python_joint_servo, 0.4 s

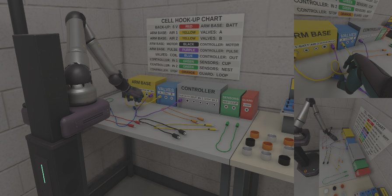R joints -46 49 -36 123 5 -23 78, 537 73 59, 34 33 -88, 71 -71 1, 11, tips 18 29 106, 18 66 108, 7 43 74, -10 40 66, -21 39 60. Torso joints 694. Base. Camera -580 -785 509, 79 54 -29, 56 -83 -4
arm.servo_j([-0.798, 0.862, -0.637, 2.146, 0.088, -0.402, 1.368])
arm.gripper.move(0.011)
arm.move_thumb(0.018, 0.029, 0.106)
arm.move_index(0.018, 0.066, 0.108)
arm.move_middle(0.007, 0.043, 0.074)
arm.move_ring(-0.010, 0.040, 0.066)
arm.move_little(-0.021, 0.039, 0.060)
torso.move(0.694)
base.move(0.000, 0.000, 0.000)

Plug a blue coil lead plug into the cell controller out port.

arm.servo_j([-0.723, 0.940, -0.560, 2.151, 0.021, -0.546, 1.385])
arm.move_index(0.018, 0.065, 0.108)
arm.move_little(-0.021, 0.039, 0.059)
torso.move(0.695)
